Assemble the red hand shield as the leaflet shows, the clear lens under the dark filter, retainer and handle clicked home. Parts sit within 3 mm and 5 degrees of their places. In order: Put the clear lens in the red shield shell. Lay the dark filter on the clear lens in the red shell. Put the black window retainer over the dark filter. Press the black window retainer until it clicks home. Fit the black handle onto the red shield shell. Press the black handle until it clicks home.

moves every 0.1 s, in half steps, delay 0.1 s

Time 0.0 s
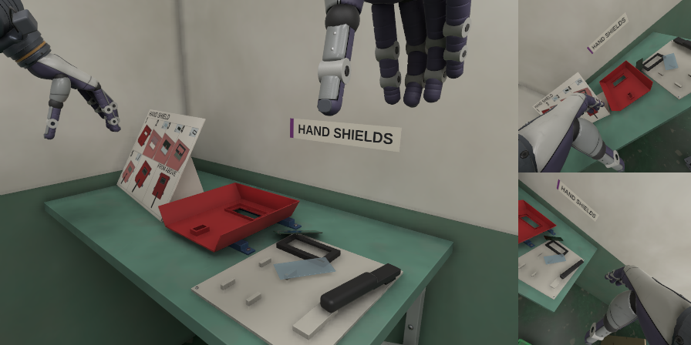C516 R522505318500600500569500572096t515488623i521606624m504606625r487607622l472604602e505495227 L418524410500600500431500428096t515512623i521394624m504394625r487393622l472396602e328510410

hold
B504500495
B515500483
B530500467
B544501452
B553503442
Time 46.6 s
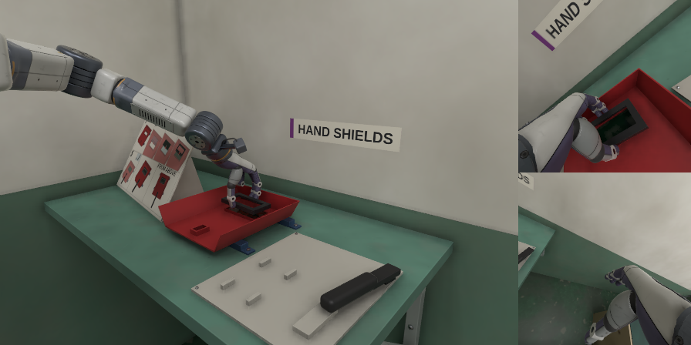C516 R559505295500600500590500544096t515488623i521606624m504606625r487607622l472604602e511496216 L490580463501600500431501428061t515492624i524417626m506417625r490457556l478458551e397497452

L502508501497498498500
L502514501495498497500
L502516501
L500514500498498499500
L500512500
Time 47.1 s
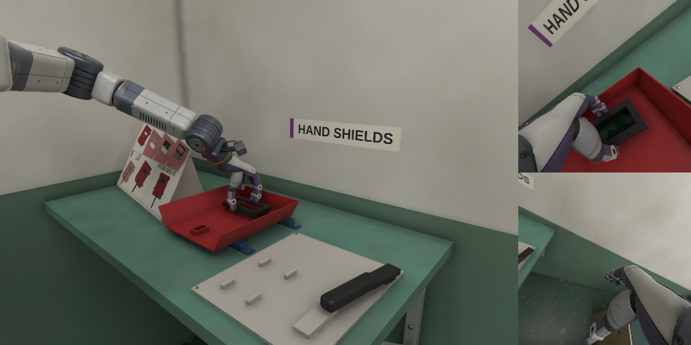C516 R559505295500600500590500544096t515488623i521606624m504606625r487607622l472604602e511496216 L491582463502600498431500427061t515492624i524417626m506417625r490457556l478458551e397498452

L501512498
L501510498
L500510500
hold
L500504500t502487499i499507499m500507499
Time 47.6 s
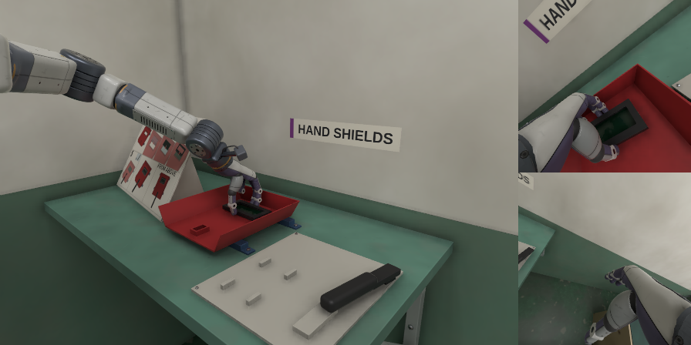C516 R559505295500600500590500544096t515488623i521606624m504606625r487607622l472604602e511496216 L491585463502600498432500427061t514492624i524417626m506416625r490457556l478458551e398499452

Lt501496500i500502500m500502500
Lt500501500i500499500m500499500
Lt500503500i500497500m500497500
Lt500504500i500495500m500495500
hold
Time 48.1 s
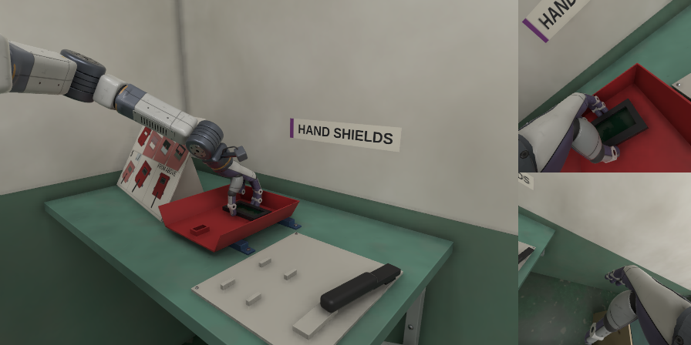C516 R559505295500600500590500544096t515488623i521606624m504606625r487607622l472604602e511496216 L491585463503600498432500427066t515495624i524414625m506414625r490457556l478458551e398499452

Lt500501500i500497500r500501502l500501501
Lm500499500r500502506l501502505
L500498500r500501504l501503505
L500490500r500503504l500501504
L501482498r500502504l500500503
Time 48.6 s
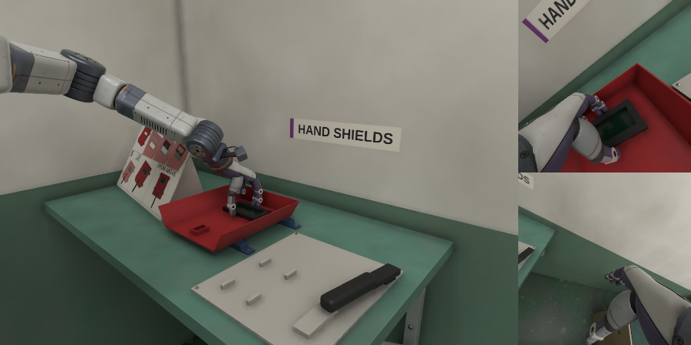C516 R559505295500600500590500544096t515488623i521606624m504606625r487607622l472604602e511496216 L491585463502600497432500427071t514497624i524411625m506411625r490459561l479460556e398499452

L504484491502502504500l500500502
L505490484504502505500l500500502
L505496489504502505500r500499502
Ll501500501
hold
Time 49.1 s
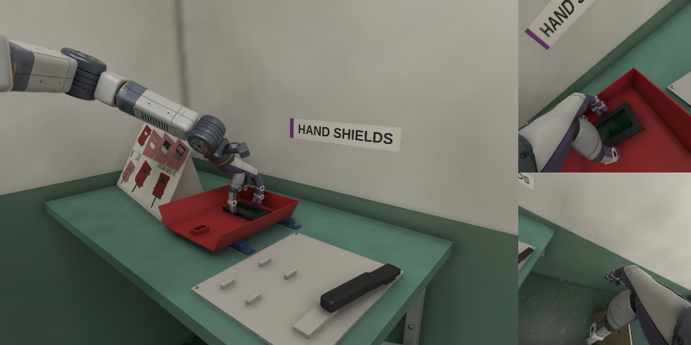C516 R559505295500600500590500544096t515488623i521606624m504606625r487607622l472604602e511496216 L492582461500600500431500428071t514497624i524410625m506411625r490460565l478460559e399498452

Ll501501501
hold
Lt501488500i500512500m500512500
hold
Lt500488500i500511500m500512500
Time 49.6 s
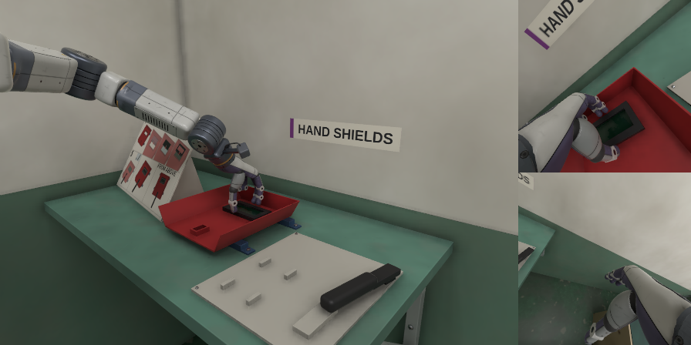C516 R559505295500600500590500544096t515488623i521606624m504606625r487607622l472604602e511496216 L492582461500600500431500428058t515490624i524417626m506417625r490460566l479461560e399498452

Lt500497500i500505500m500505500
Lt500497500i500504500m500503500
Lt500497500
Lt500501500i500501500
Lt501488498i499506499m500507498r500500499l500500499
L500504500t500499500i500501500m500501500r500500501l500500499
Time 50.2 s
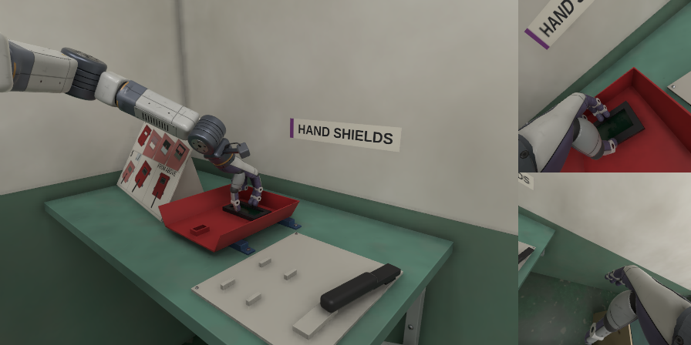C516 R559505295500600500590500544096t515488623i521606624m504606625r487607622l472604602e511496216 L492582461500600500431500428042t515482624i524426626m506426625r490460566l479461560e399498452

L500512500t499500500i500499500r500500501l500499500
L501520498m500497501l500500501
L499526497i500497500
L498534499
L498542499i501496501m500498501r500500499
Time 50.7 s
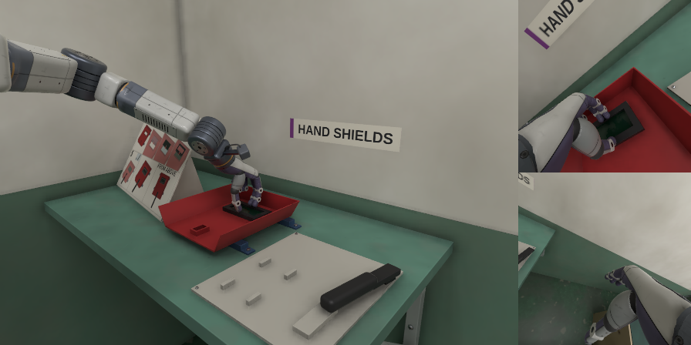C516 R558505295500600500590500544096t515488623i521606624m504606625r487607622l472604602e511496216 L492583461501600500431500427036t515479624i523429625m506428625r490460567l479461560e400499452

L498548499t501503501
L498556499i501496501m501497501
L497558501i501495501e514514497
Lt502503502i502495501
L496560499t503503502i502495501m501496501
